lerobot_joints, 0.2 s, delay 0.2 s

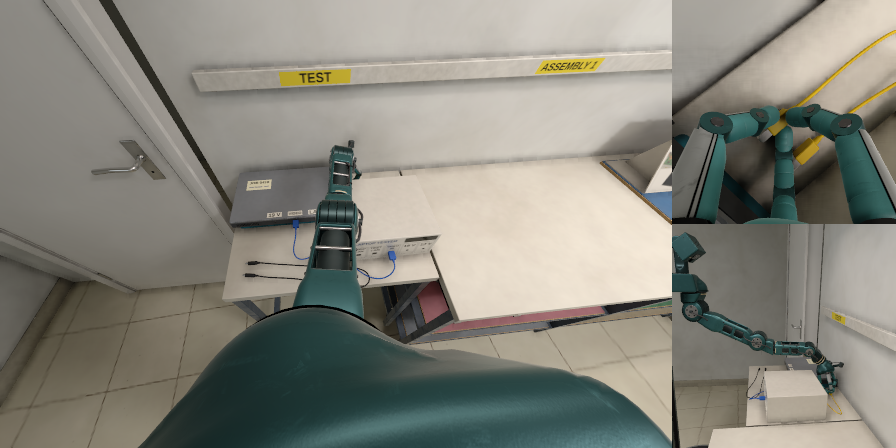R joints 20 59 31 9 -43 133, 712 -273 823, 12 -40 -91, -97 -24 -2, 10, tips 0 -14 151, 10 6 150, -12 7 151. Torso joints 583. Base. Head -17 55. Camera 99 -22 1467, 55 -17 -82, -30 -96 0
{"j1.pos": 20.3, "j2.pos": 58.7, "j3.pos": 30.6, "j4.pos": 9.2, "j5.pos": -43.0, "j6.pos": 132.9, "grip.pos": 6, "thumb_x.pos": 0.0, "thumb_y.pos": -14.1, "thumb_z.pos": 150.9, "index_x.pos": 9.7, "index_y.pos": 5.6, "index_z.pos": 149.8, "middle_x.pos": -12.1, "middle_y.pos": 7.0, "middle_z.pos": 151.2, "t1.pos": 582.9, "forward.pos": 0.0, "left.pos": 0.0, "turn_left.pos": 0.0, "pan.pos": -17.2, "tilt.pos": 55.0}

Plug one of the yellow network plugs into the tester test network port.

{"j1.pos": 20.4, "j2.pos": 56.7, "j3.pos": 39.0, "j4.pos": 8.3, "j5.pos": -49.3, "j6.pos": 134.3, "grip.pos": 0, "thumb_x.pos": -1.0, "thumb_y.pos": -2.1, "thumb_z.pos": 144.9, "index_x.pos": -0.3, "index_y.pos": -0.4, "index_z.pos": 143.8, "middle_x.pos": 3.9, "middle_y.pos": -6.0, "middle_z.pos": 140.1, "t1.pos": 583.0, "forward.pos": 0.1, "left.pos": 0.0, "turn_left.pos": 0.0, "pan.pos": -17.0, "tilt.pos": 54.9}
